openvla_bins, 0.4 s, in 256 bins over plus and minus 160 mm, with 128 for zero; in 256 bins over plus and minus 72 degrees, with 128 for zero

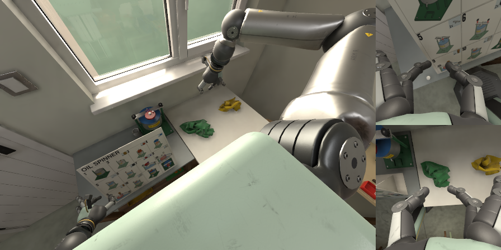R 97 -189 665, -14 35 93, 85 -44 29, 37, tips 0 -28 145, 23 102 129, 0 26 146, -23 102 129. L -399 350 598, -23 -8 97, 97 -2 22, 28, tips 0 24 145, 23 -101 131, 0 -22 147, -23 -103 129. Base. Camera 844, 0 -55 -84

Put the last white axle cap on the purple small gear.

128 128 128 128 128 128 75 128 128 128 128 128 128 128 128 128 128 128 128 101 176 152 143 122 105 57 128 128 128 128 128 128 128 128 128 128 128 128 128 128 128
